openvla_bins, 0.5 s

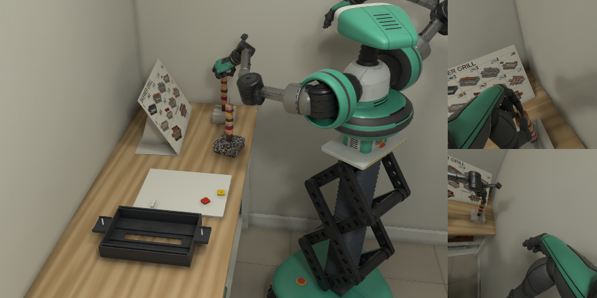R 467 -496 1991, 0 83 56, -66 -42 63, 96, tips 15 -12 123, 21 106 124, 4 106 125, -13 107 122, -28 104 102. L 2 -332 2204, 6 56 83, 99 9 -13, 5, tips 18 -32 106, 18 -61 108, 6 -43 74, -10 -40 66, -22 -39 60. Base. Camera 1182, -1 -83 -56

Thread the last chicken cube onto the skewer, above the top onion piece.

128 128 128 128 128 128 255 128 128 128 128 128 128 128 128 128 128 128 128 128 128 128 128 133 131 128 128 128 13 127 127 128 128 128 128 128 128 128 128 128 128 128 128 128 128 128 128
